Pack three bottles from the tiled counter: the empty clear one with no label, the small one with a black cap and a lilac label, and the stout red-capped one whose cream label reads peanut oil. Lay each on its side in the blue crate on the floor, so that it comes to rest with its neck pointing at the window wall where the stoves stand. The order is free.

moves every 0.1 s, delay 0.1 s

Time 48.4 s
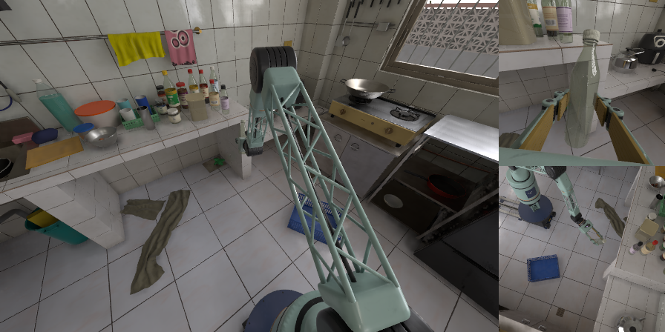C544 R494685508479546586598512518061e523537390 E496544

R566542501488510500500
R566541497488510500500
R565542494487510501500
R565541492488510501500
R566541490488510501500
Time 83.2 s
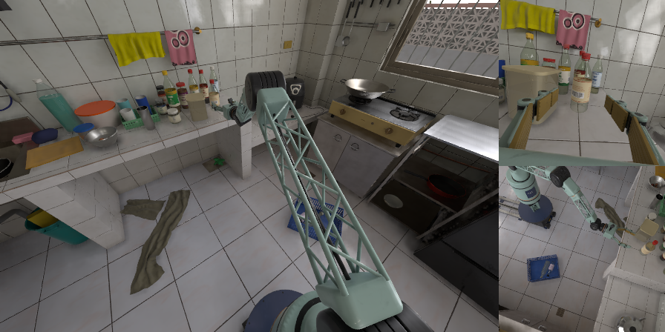C544 R451634558450509586587500550120e517554395 E496544

hold
R501501500
R501502500
hold
hold
hold
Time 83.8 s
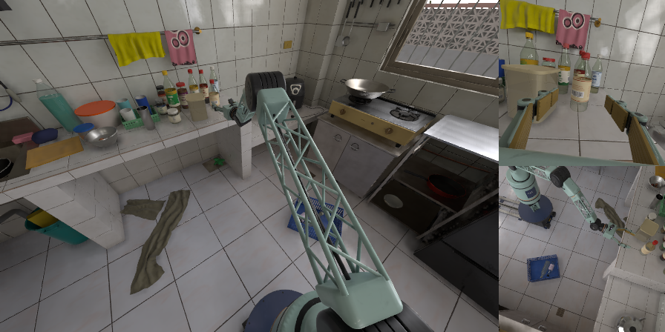C544 R451634558450509586587500550120e517554395 E496544

R494501509
R488502520
R483505530
R481504533
R480505534
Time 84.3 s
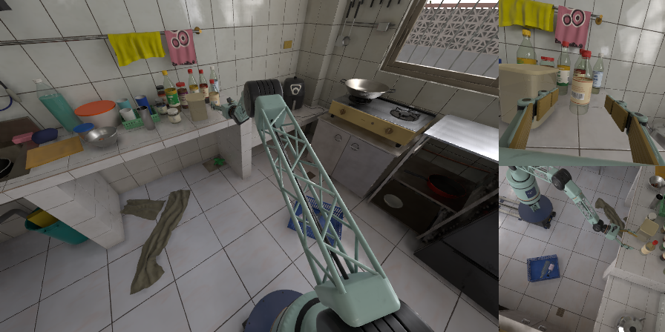C544 R447635565450510586586500550120e515563397 E496544

R480504533
R484503529
R487503523501501500475
R491501516
R493501512
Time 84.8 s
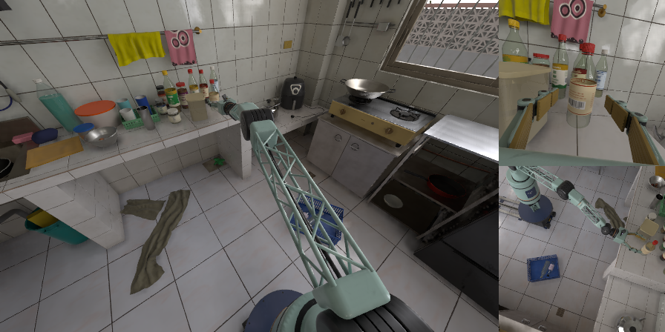C544 R437637582450511586586500551120e511595401 E496544

R496500508
R497502506
R499500504
hold
hold
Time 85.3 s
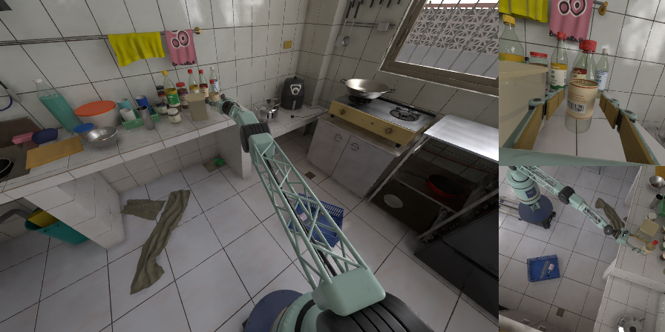C544 R435637584450511586587500550095e511606401 E496544

R500501501501500501471
hold
hold
hold
hold
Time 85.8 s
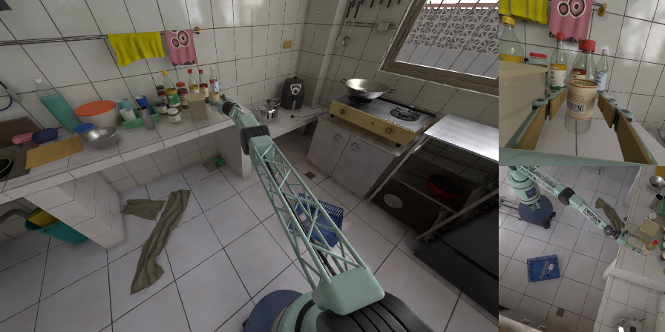C544 R435637585450509586587500550079e511608401 E496544

hold
hold
R500500500500500500495
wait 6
R499499499
hold
hold
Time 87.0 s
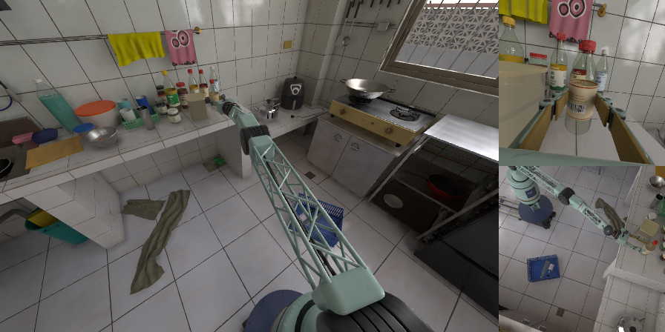C544 R435637585450509586587500550069e510607401 E496544

hold
hold
R502500498
R504500496
R509501492
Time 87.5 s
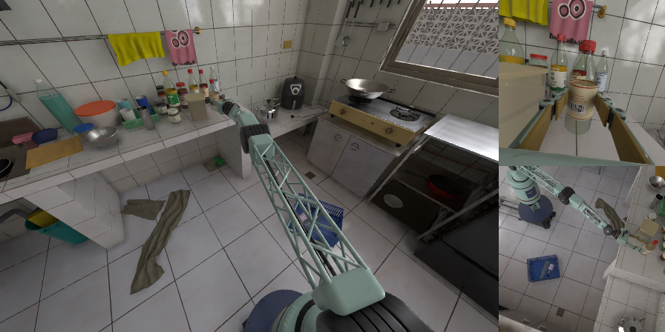C544 R435637584450509586587500550069e510606401 E496544

R512499489
R515497486
R515498485
R515499485
R514500486
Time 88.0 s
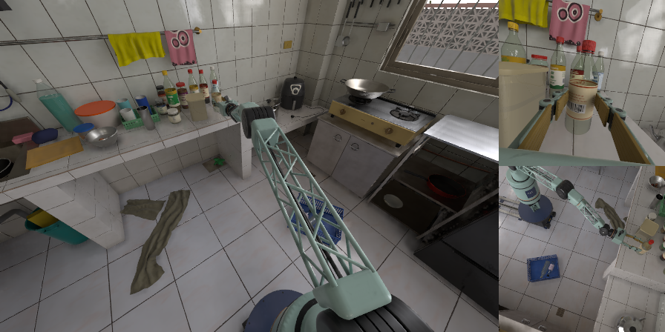C544 R442637578451508587587500550069e513586401 E496544

R512500489
R509501492499500499531
R505500496
hold
hold
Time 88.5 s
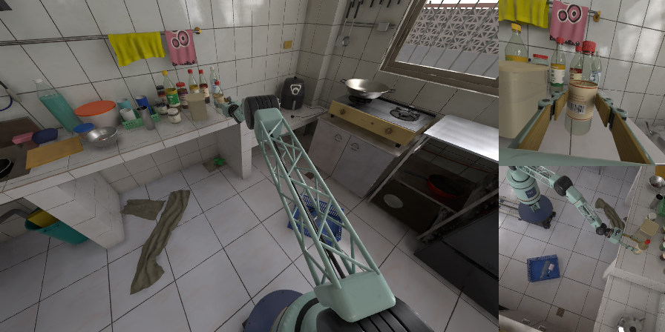C544 R447637574451509587587500550078e516575400 E496544

hold
hold
hold
hold
hold
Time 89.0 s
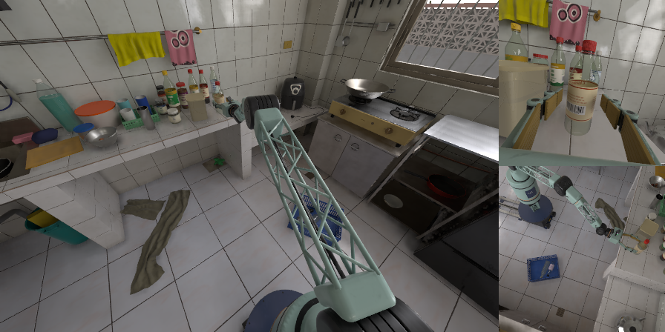C544 R447637574451509586587500550100e516575400 E496544

hold
hold
hold
hold
R497500505500500500503
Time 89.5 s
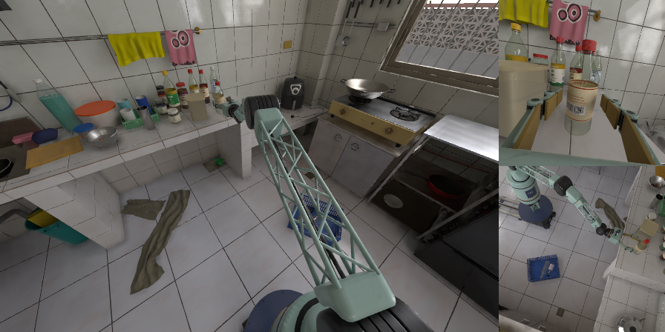C544 R447637574451509586587500550100e516575400 E496544

R494500509
R492501511
R494500509
R497500506
hold
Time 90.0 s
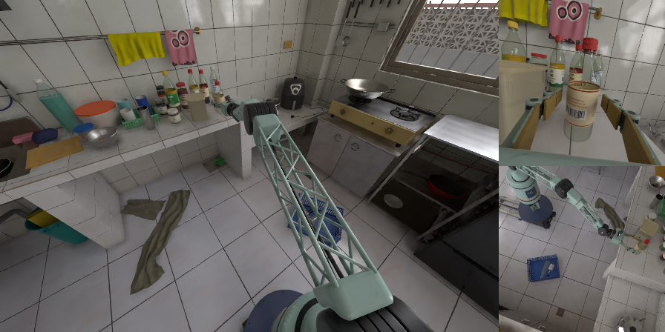C544 R444637578450510586587500550103e515583401 E496544

R500499500
R500499500500500500470
hold
hold
hold
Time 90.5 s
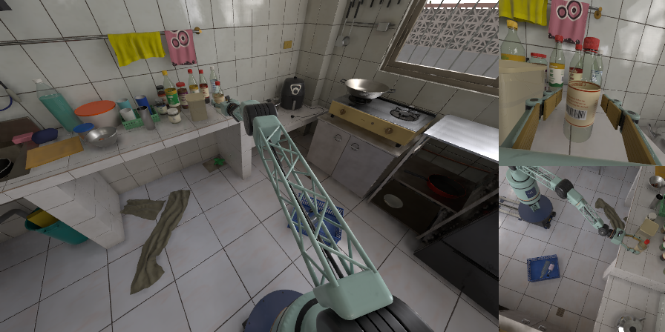C544 R444637578450510586587500550093e515583401 E496544

hold
hold
hold
R500500500500500500493
R500500500500500500504
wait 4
R503491494
R507483486
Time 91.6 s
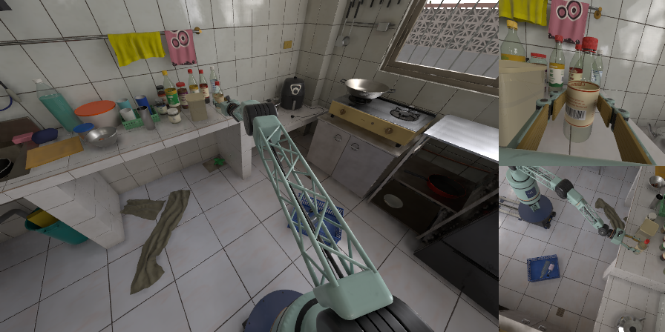C544 R444637578450510586587500550077e515583401 E496544

R515482473
R520491464
R525495456499499500500
R526499452
R528499448
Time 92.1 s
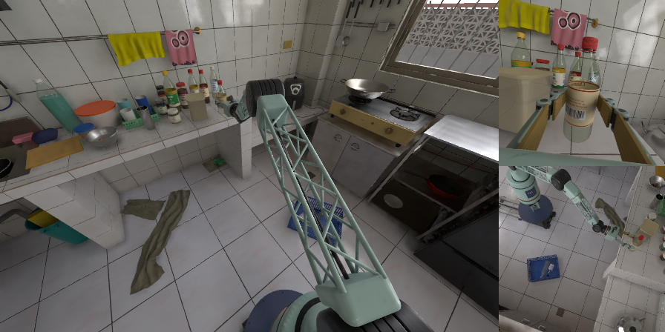C544 R454631561451508587587500549077e519552395 E496544

R532499442
R537499437
R542502437498499499500
R548508443497500499500
R557520460494503499500
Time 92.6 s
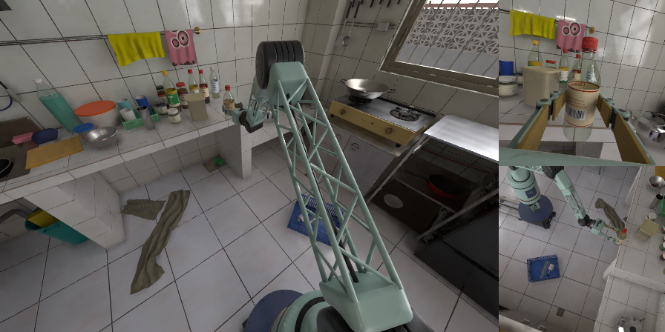C544 R473632530452510587588500548077e529527386 E496544

R564532479492505498500
R567542499490507498500
R568545509489509498500
R567546513489511497500
R567546510488512497500
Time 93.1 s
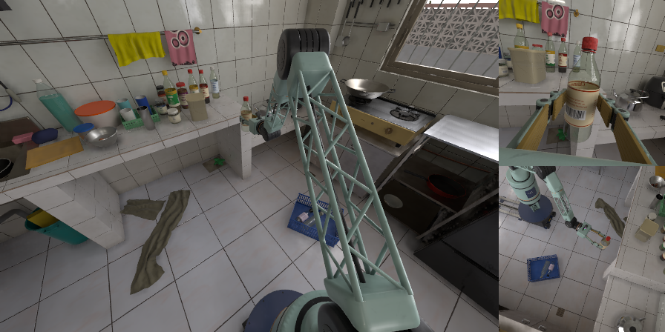C544 R503647524461522589592503539077e542527388 E496544

R568546507488512498500
R568545504488512498500
R568546500488512498500
R568546496488512498500
R567545493488512499500
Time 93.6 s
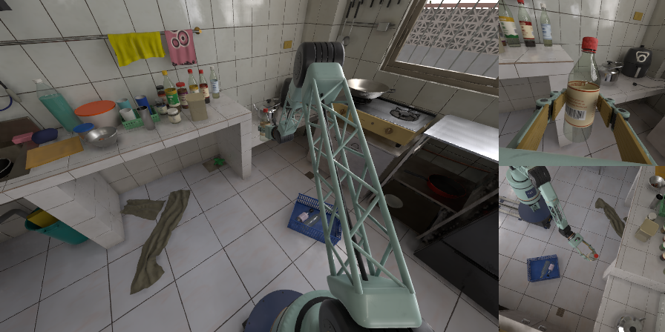C544 R538671528479540589598506521077e556535393 E496544

R567546491487512499500
R567546487487512499500
R567545484487512500500
R566544480487512500500
R565544478487512500500
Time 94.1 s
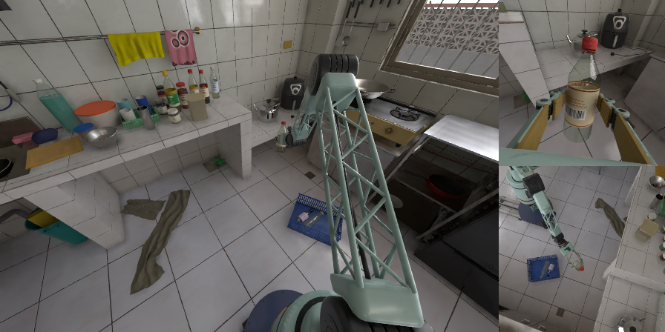C544 R576697522496560580600509498077e574545396 E496544

R564543474487512501500
R563545470487512501500
R561543467487512502500
R560542464487512502500
R559542461486512503500
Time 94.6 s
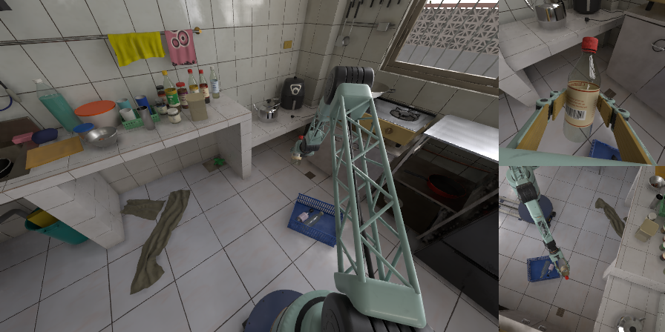C544 R605717510507574567597509479077e587551396 E496544

R557541459487512503500
R555540455486512503500
R553540451486512504500
R550539449486512505500
R549538446486512506500
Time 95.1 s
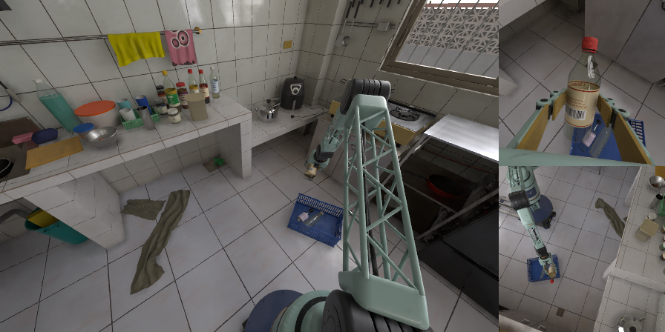C544 R636740485513589543589508456077e608563394 E496544

R547537443486512506500
R546535440486513507500
R539535436486513508500
R536534435486513508500
R530536434486513509500
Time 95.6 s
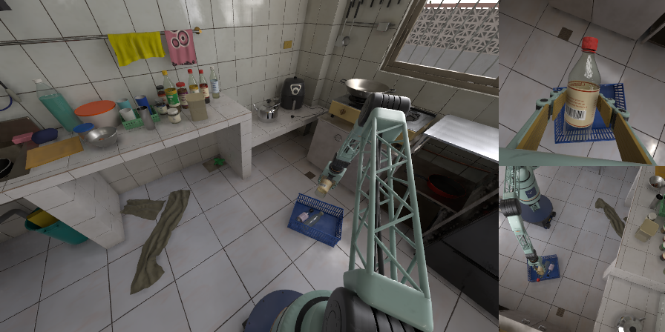C544 R657757458509597520578506437077e625571389 E496544

R526541436486513509500
R521551444488511508500
R516560454490509507500
R509563467493507505500
R504558480497504502500
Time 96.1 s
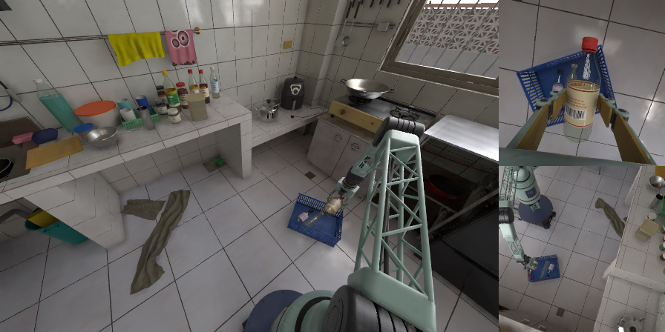C544 R670781428494600498562502422077e644593382 E496544

R501545490
R500532496501501498500
R499515499
R499505500
hold
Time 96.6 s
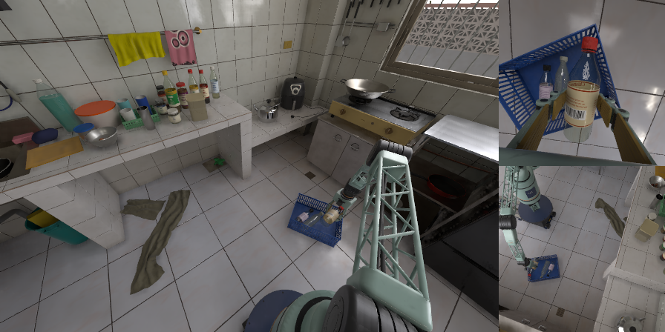C544 R670803422492600495559500419077e647614380 E496544

hold
R500511500
R500523501
R500538500
R500544501
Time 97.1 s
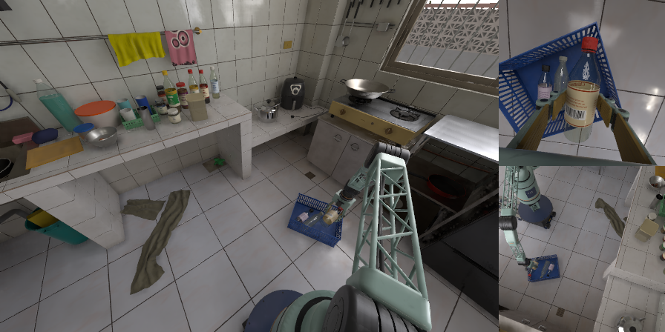C544 R670809422491599494559500419077e646624379 E496544

R500550500501500499500
R500550500
R500549500
R499546500
R500538500
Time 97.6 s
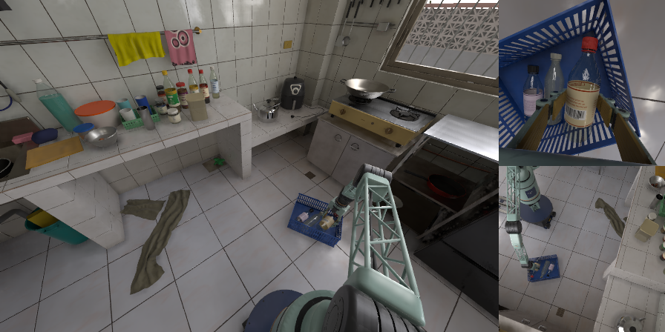C544 R671831422491599492559499419077e643648375 E496544

R500529500
R500522501
R500518501
R500510500
R500503500
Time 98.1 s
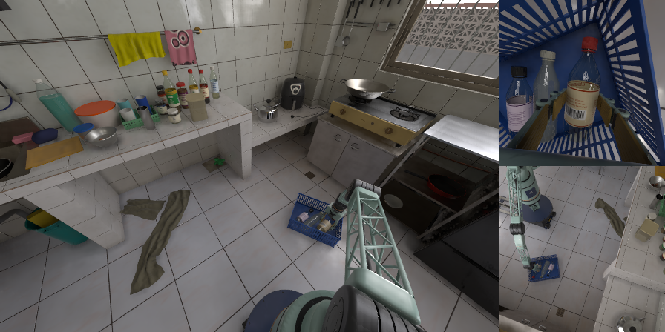C544 R670846422492599494559500419077e640666370 E496544

hold
hold
hold
R500502500
R500505501
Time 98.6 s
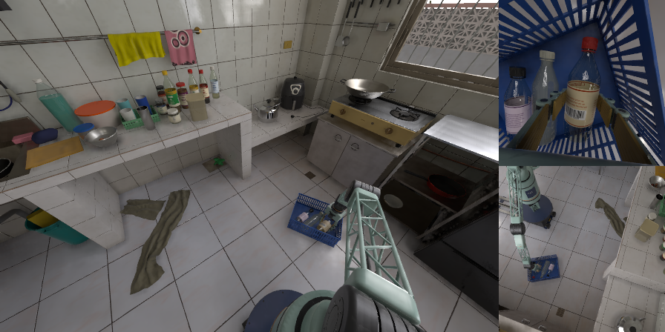C544 R670847422492600495559500419077e640666370 E496544

R500506501
R500506500
R501505500
R500500500
hold
